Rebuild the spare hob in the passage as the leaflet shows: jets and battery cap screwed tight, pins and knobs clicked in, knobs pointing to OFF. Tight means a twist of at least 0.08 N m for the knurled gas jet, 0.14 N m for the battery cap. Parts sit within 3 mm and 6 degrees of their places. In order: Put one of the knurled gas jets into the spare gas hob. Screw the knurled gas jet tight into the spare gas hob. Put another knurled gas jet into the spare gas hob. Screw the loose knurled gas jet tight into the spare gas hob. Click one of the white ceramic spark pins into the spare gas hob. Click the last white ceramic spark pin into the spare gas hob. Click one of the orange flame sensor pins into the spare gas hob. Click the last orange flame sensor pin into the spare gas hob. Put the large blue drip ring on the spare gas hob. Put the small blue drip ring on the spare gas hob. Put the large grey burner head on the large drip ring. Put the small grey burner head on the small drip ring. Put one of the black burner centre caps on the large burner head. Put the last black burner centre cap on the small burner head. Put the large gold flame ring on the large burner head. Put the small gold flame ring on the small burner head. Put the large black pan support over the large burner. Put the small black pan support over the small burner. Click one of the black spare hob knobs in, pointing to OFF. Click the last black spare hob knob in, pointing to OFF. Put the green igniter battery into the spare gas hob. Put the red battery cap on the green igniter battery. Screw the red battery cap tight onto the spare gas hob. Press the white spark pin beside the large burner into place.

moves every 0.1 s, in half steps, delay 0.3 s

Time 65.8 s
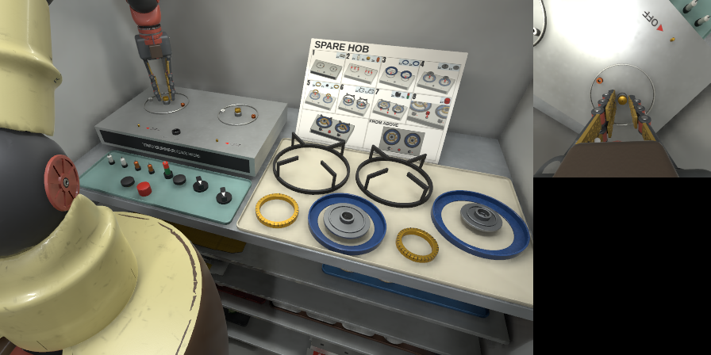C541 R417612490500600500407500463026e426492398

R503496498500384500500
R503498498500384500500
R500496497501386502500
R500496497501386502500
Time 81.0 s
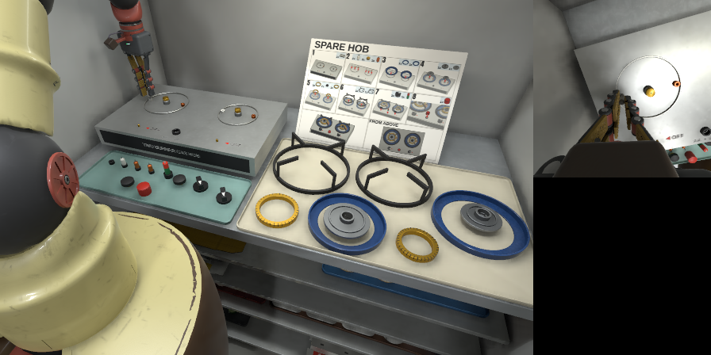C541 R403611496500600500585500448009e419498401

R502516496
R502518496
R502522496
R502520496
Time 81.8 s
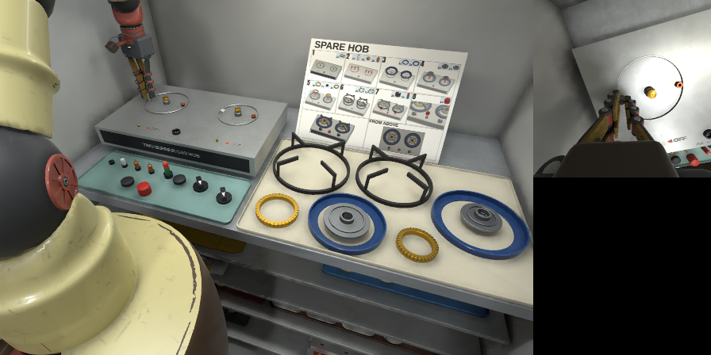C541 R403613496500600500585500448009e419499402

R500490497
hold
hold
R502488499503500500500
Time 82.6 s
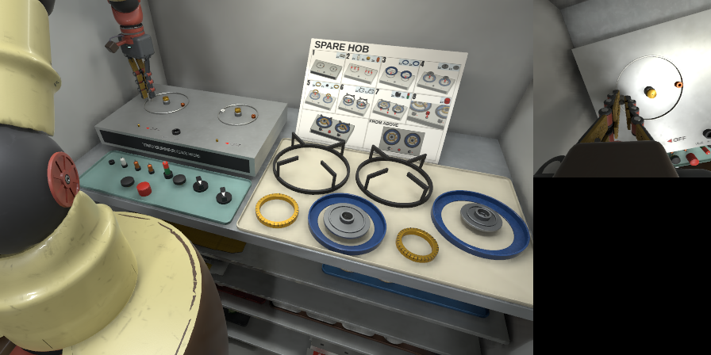C541 R403613496500600500585500448009e419498401

hold
R502496499500500500515
R502500499
hold
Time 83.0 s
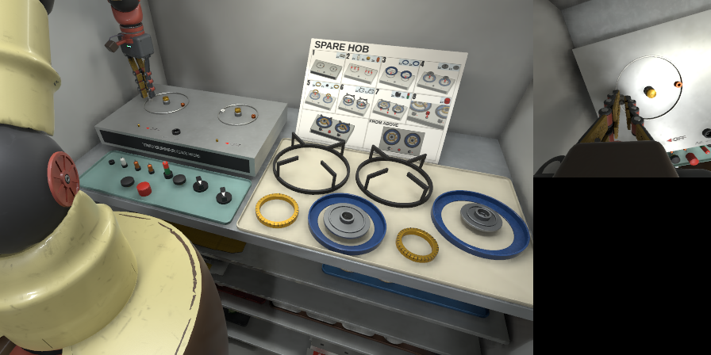C541 R403613496500600500585500448009e419498401

hold
hold
hold
hold
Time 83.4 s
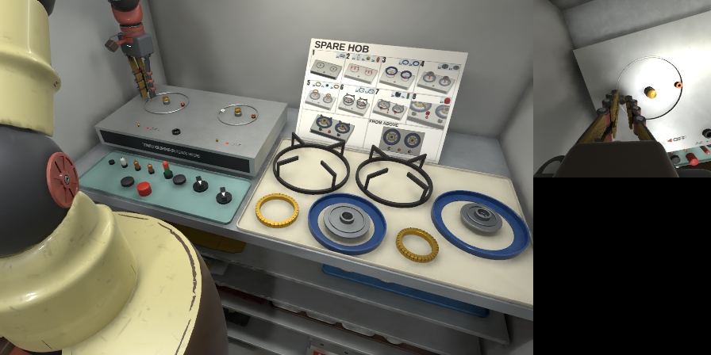C541 R403613496500600500585500448018e419498401

hold
R502482496
R500466493
R499446478
R498444457500498500500
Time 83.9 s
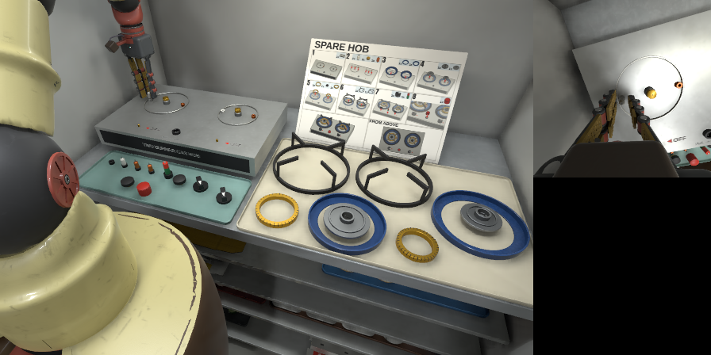C541 R403612496500600500585500448024e419498401

R494458420501496502500
R491486385500496500500
R489508367500494500500
R488516365499494498500
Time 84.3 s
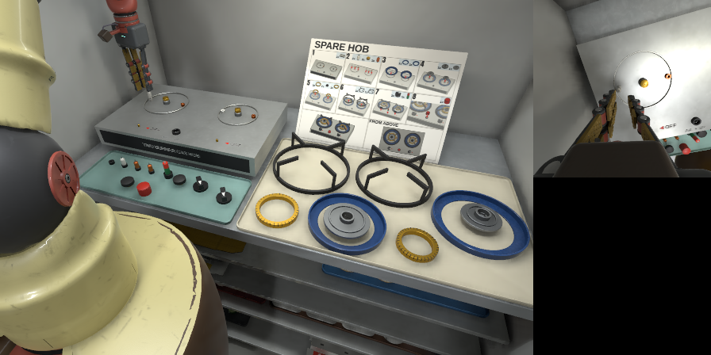C541 R402603487500600501586501449024e419486393

R488520365497494500500
R488522368
R490526371498496501500
R490534381497494500500
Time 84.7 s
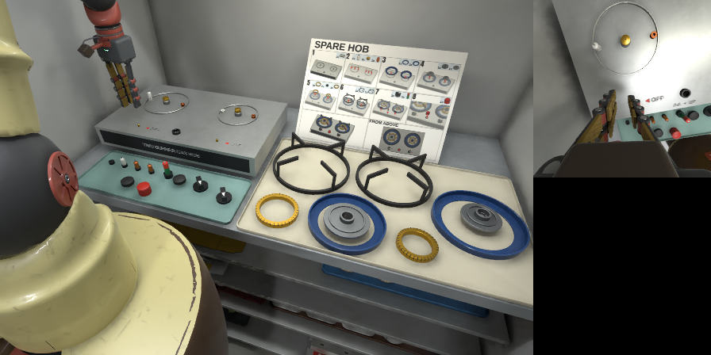C541 R400606462500600501588500452024e418475381

R493548409
R495556439
R500548466498498501500
R500530480
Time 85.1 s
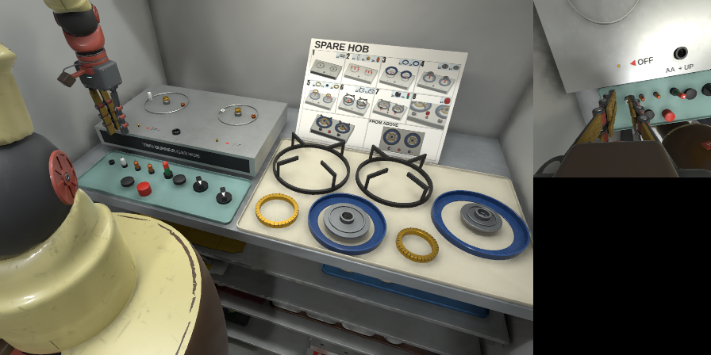C541 R397613437500600501589500455024e417467368

R502512489
hold
hold
hold
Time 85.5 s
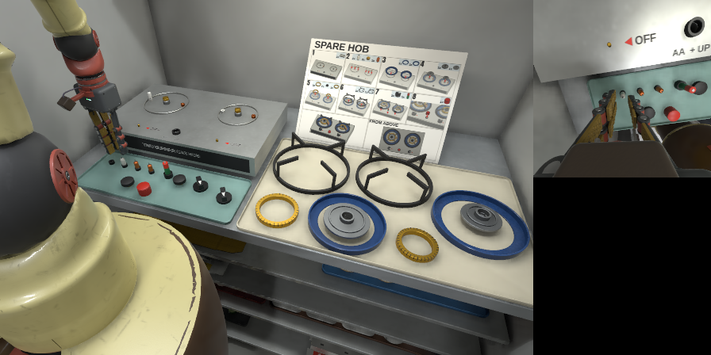C541 R396623430500600500590500456024e415470369

hold
hold
hold
hold
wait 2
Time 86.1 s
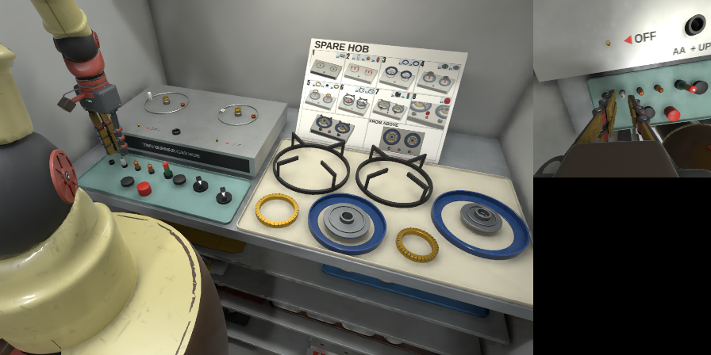C541 R396622430500600500590500456024e415470369

R500498500
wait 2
R502496496
R502498496
R502508496
R500522497
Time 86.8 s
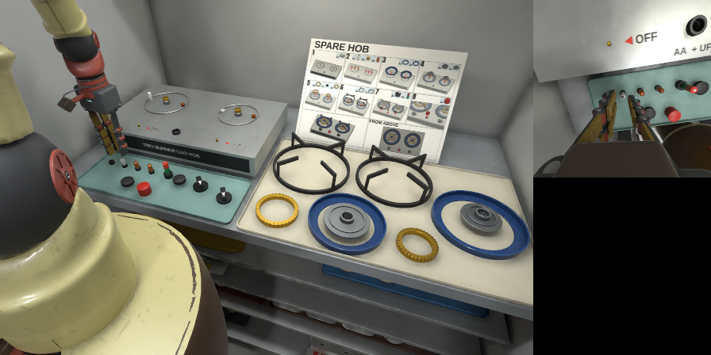C541 R396623431500600500590500456024e415470369

R500532497
R500532497500500500476
R502524496
R500514497
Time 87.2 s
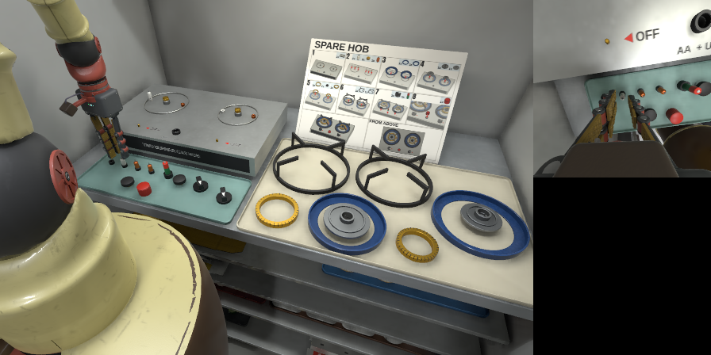C541 R396626430500600500590500456024e415472371

hold
hold
hold
hold
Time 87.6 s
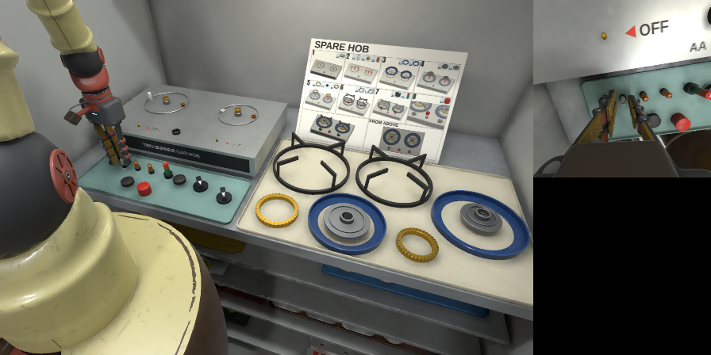C541 R396631430500600500590500456023e414475374

hold
R502498499
hold
hold
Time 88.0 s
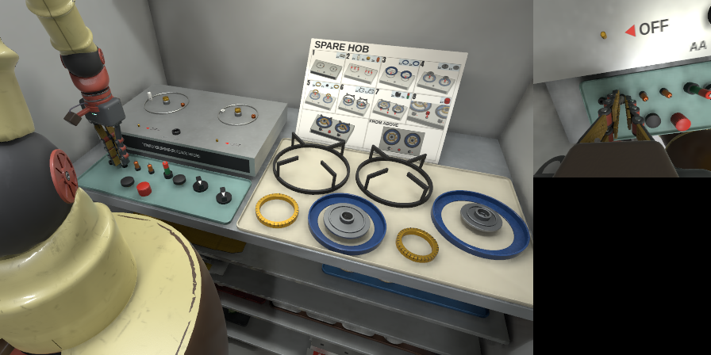C541 R396631430500600500590500456010e414475374

R502488499
R502480499
R500476497
R500478497
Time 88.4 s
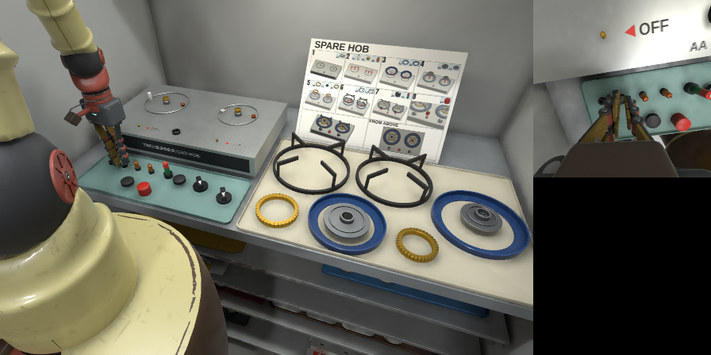C541 R396631430500600500590500456009e414475374

hold
hold
hold
R502496499
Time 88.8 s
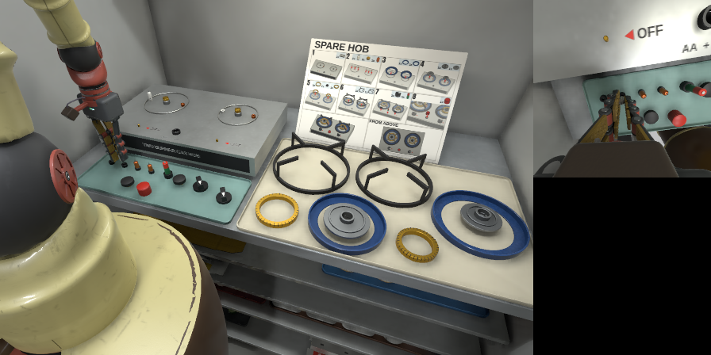C541 R396627430500600500590500456009e414473372

R500492497
R502480496
R503464498
R504440499
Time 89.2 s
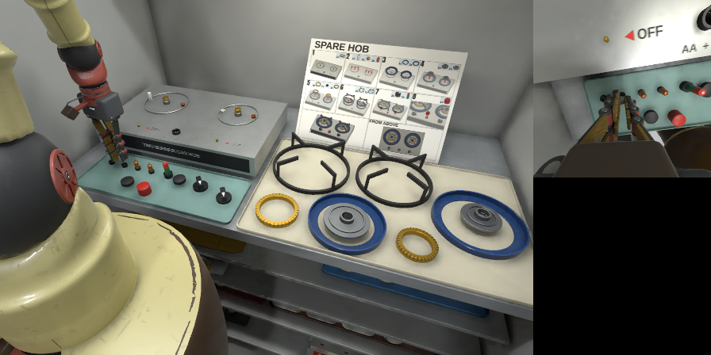C541 R396627430500600500590500456009e415473372

R512424506
R543424525
R579438547
R606458564
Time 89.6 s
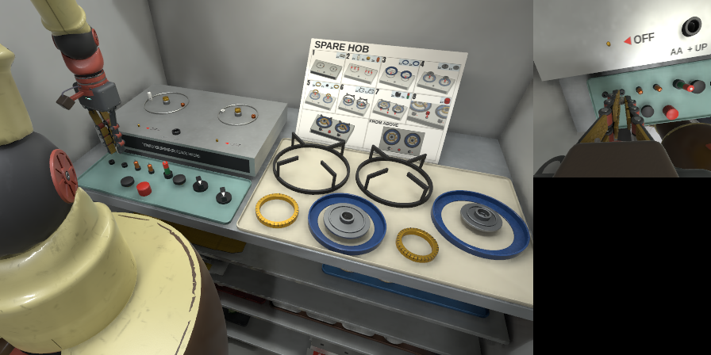C541 R397619431500600501590501456009e416469368

R615476569
R618486570
R618488570
R618490570
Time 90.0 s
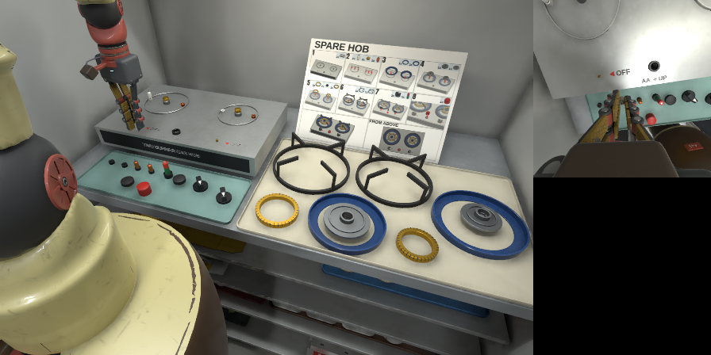C541 R417607443499600499590501456009e427465368

R617494568
R615494569
R609494564
R593494553
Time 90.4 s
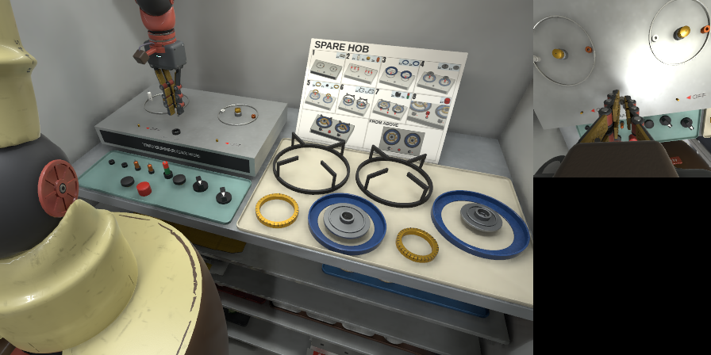C541 R441606458499600499590500456009e438470377

R574496540
R550496528
R532498516
R515496507
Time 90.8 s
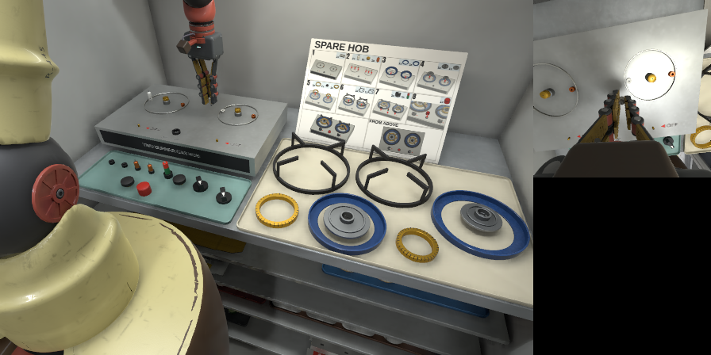C541 R461605470499600499590500456009e448477384

R506496501
hold
hold
hold
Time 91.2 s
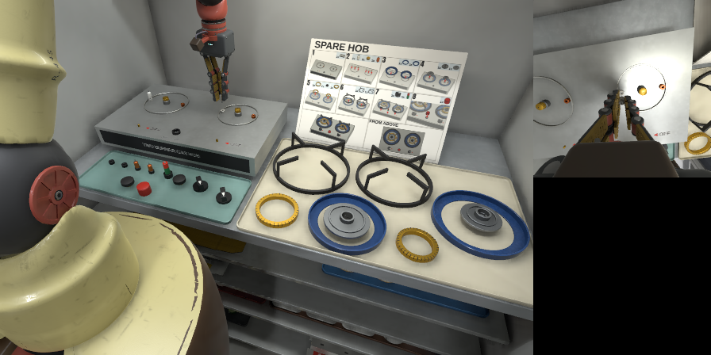C541 R465605473500600500590500456009e450479386

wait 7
R500508497
R500520497
R500524497
R502520499
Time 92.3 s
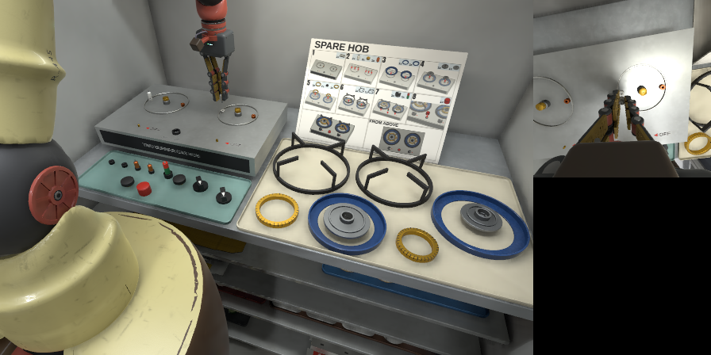C541 R465605473500600500590500456009e450479386

R500512497
R500508497
R500504497
R500504497501500502500
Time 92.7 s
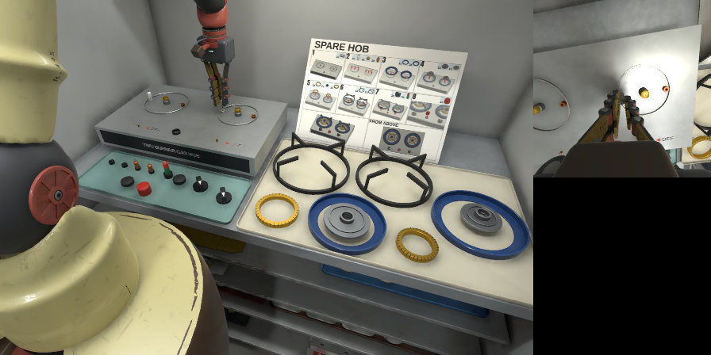C541 R465610473500600500590500456009e450481388

R500506497
R500508497
R500512497
R500516497
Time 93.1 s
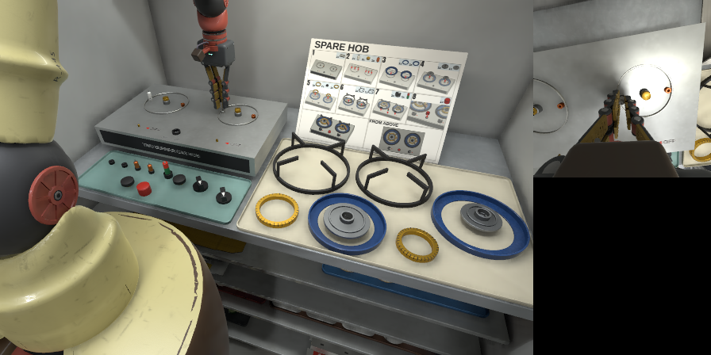C541 R465612473500600500590500456009e450482388

R501520494
R501522494
R501516494500500500500
hold
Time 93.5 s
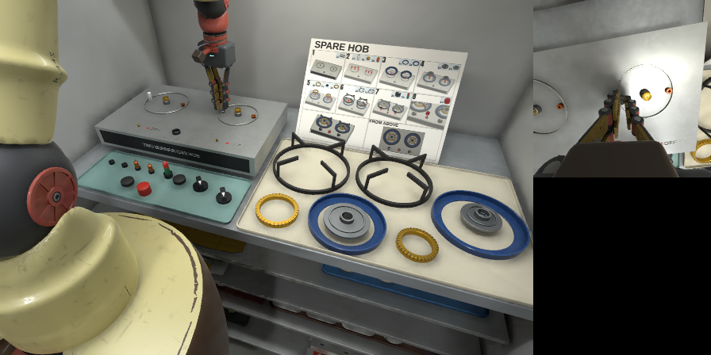C541 R465612473500600500590500456009e450483388

hold
R500502497
R500492497
R500490497
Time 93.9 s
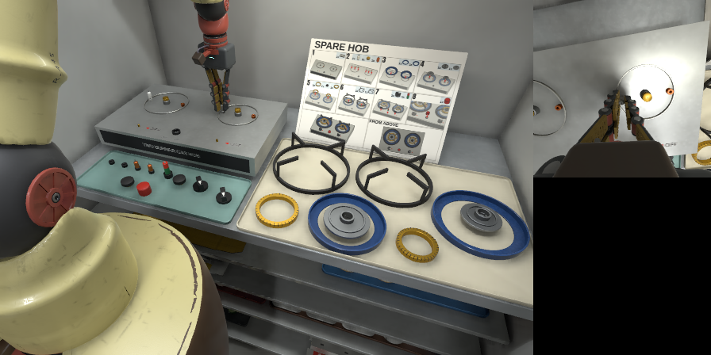C541 R465614473500600501590500456009e450483389

hold
hold
R500494497500500500515
R500496497
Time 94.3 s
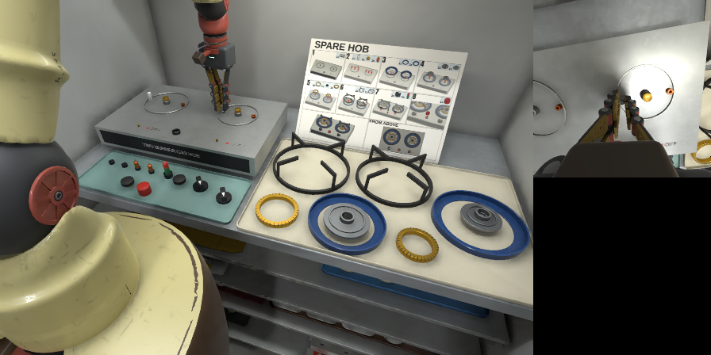C541 R465613473500600500590500456009e450483388

hold
hold
hold
hold
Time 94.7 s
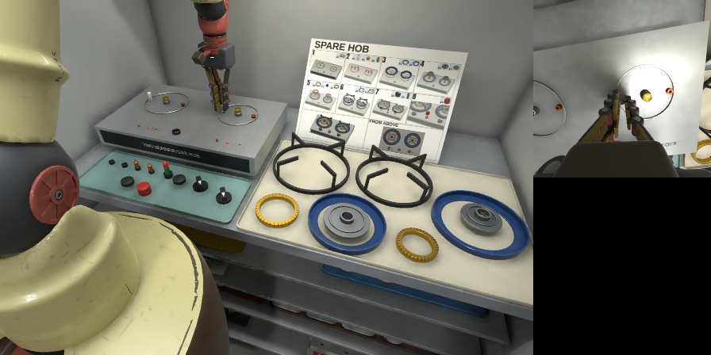C541 R465613473500600500590500456009e450483388

hold
hold
R502498496
hold
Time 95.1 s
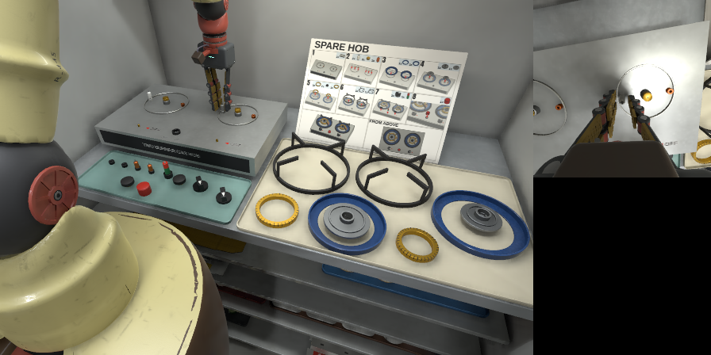C541 R465613473500600500590500456024e450483388

hold
R502484499
R500470497
R496450491
R485442479
R460452455
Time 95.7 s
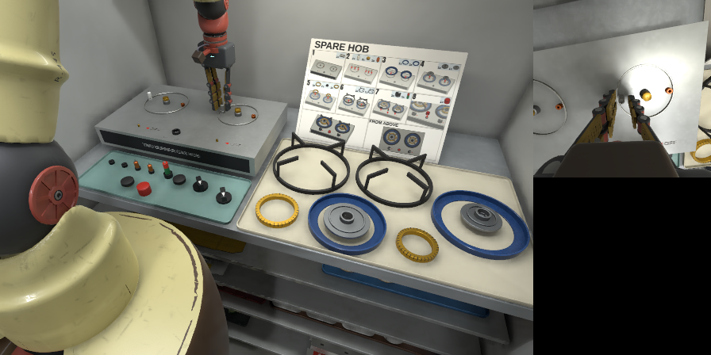C541 R465612473500600500590500456024e450483388

R435478428500498500500
R419500413500496500500
R417508410
R417514407498498501500
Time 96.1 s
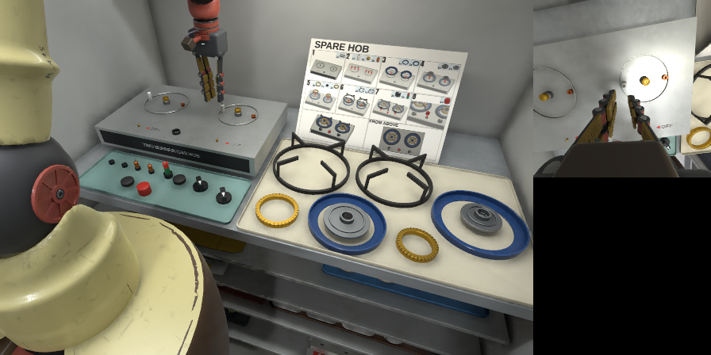C541 R457603464500600500590500456024e445472379

R418516409498498501500
R417518410498498501500
R417520410498498501500
R423528415498498501500
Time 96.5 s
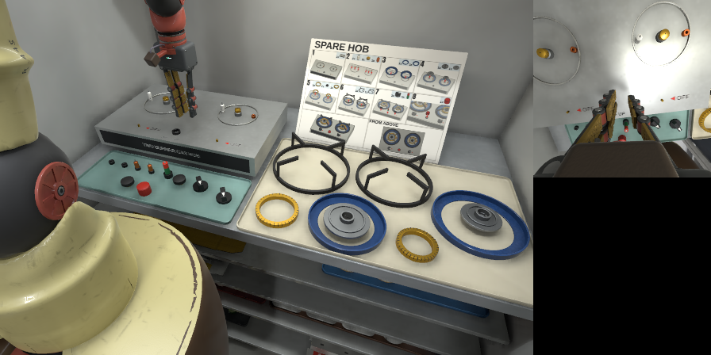C541 R439606445501600501591500458024e437465368

R434538427500498503500
R454548447
R471550464498498501500
R485540479
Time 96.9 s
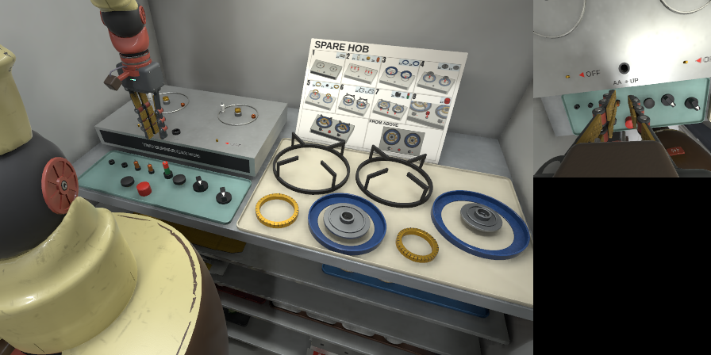C541 R422613428501600501592500460024e429462362

R491526487
R497510492
hold
R500496497
